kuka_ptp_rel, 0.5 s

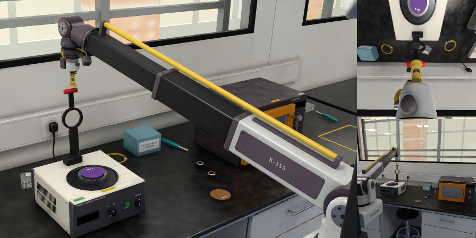R joints -13 104 241 265 0 -104 -1, 981 214 408, 0 0 -100, -24 97 0, 40. Torso joints 663. Camera -461 1000 954, 70 -61 -37, -64 -77 6

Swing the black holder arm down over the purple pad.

PTP_REL {A1 0.42, A2 -2.23, A3 13.1, A4 12.7, A5 0.00, A6 2.23, A7 -0.42}
